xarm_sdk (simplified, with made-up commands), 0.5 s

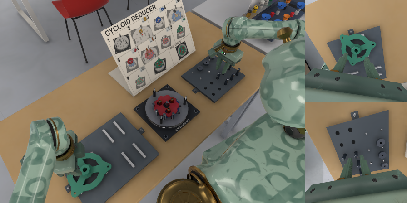R 475 -238 77, 0 -1 -100, 98 22 0, 23. L 357 430 116, 1 0 -100, 96 -29 1, 50. Base. Camera 66 308 754, 50 -25 -83, -48 -88 -2
right.set_servo_cartesian([475.2, -237.9, 76.6, -180.0, 0.6, 102.6])
right.set_gripper_position(176)
left.set_servo_cartesian([357.0, 429.6, 116.4, 179.7, -0.4, 72.8])
left.set_gripper_position(387)
base.move(0.0, 0.0, 0.0)

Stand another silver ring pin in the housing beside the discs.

right.set_servo_cartesian([475.1, -236.2, 52.9, -180.3, 0.2, 102.6])
left.set_servo_cartesian([357.0, 429.6, 116.3, 179.7, -0.3, 72.9])
base.move(0.1, 0.2, 0.0)
